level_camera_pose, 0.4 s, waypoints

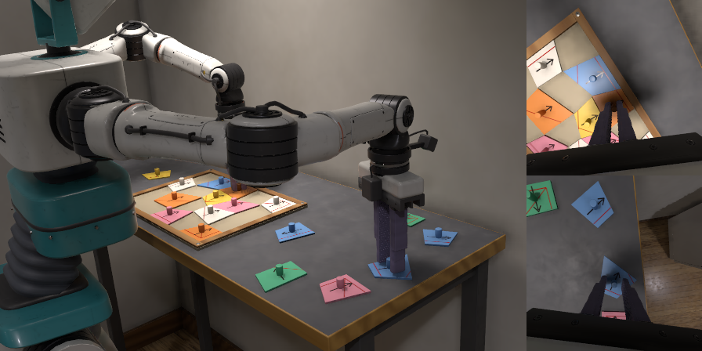R 181 496 942, 0 100 0, 36 0 -93, 32. L -100 490 1372, 0 100 0, 97 0 23, 12. Base. Camera 515, -3 33 95, 100 8 0
R545624486500600500536500407032 L475623593500600500597500523012 B500500500

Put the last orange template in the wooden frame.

R545624485500600500536500407000 L475623593500600500597500523032
